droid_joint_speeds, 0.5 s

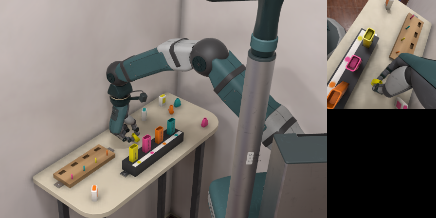R joints -46 49 75 59 -74, 469 384 48, 27 -55 -79, -42 67 -61, 1, tips 15 36 125, 16 60 126, 6 44 69. Torso joints 574. Base. Camera -905 455 1083, 82 -10 -56, -10 -99 3

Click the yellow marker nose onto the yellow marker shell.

[-0.04, -0.35, 0.39, -0.30, 0.75, 1.00, 0.001, 0.011, -0.004, 0.002, -0.013, -0.005, 0.000, 0.000, -0.008, 0.000, 0.000, 0.000, 0.000]
